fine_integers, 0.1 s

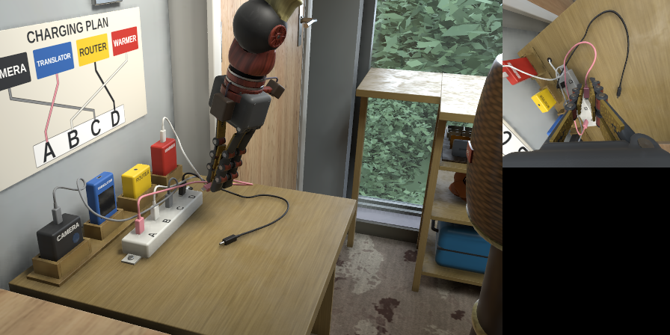R 650 253 88, 28 -7 -96, -84 47 -28, 12. Base. Camera 378 1036 457, 24 -89 -39, -96 -26 1
64951,25251,8811,-14942,25072,-2992,1192,0,0,0

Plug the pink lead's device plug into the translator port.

66086,26205,11017,-17895,22525,-4401,46,12,-2,3
